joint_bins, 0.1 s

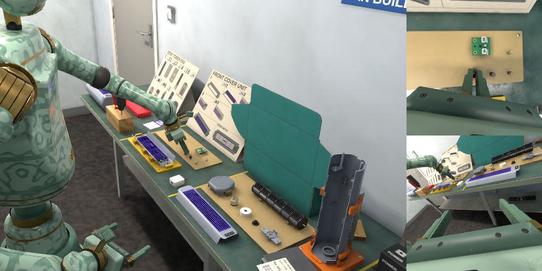R joints -33 33 2 102 -62 47 -116, 295 -255 74, 66 71 -25, 68 -71 -20, 110. L joints 50 39 -70 73 60 -61 -121, 568 298 30, 40 1 -91, 3 -100 0, 8. Torso joints 373. Base. Camera 279 -1115 814, 22 87 -44, 97 -24 2

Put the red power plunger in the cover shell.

128 128 128 128 128 128 128 255 129 132 129 136 131 123 130 0 128 128 128 128
